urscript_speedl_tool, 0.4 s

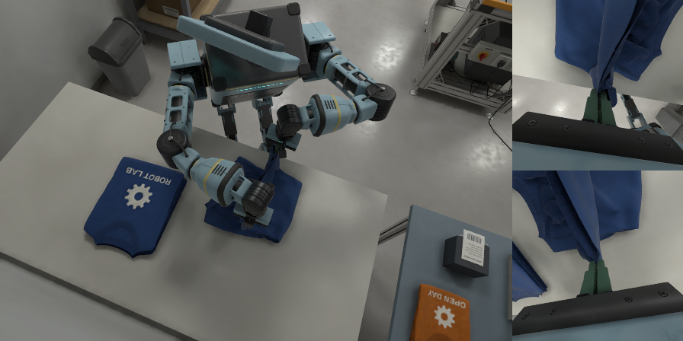R 17 979 267, -8 100 -6, 93 6 -35, 2. L 122 979 542, -5 100 3, -93 -6 36, 3. Base. Camera 1159, 3 91 42, 100 -4 0

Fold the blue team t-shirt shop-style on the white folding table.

speedl(in_tool([0.000, 0.000, 0.000, 0.00, 0.00, 0.00]), a=5) # right
rq_move(255) # right
speedl(in_tool([0.000, 0.000, 0.000, 0.00, 0.00, 0.00]), a=5) # left
rq_move(255) # left
set_base([0.114, 0.129, 0.000])
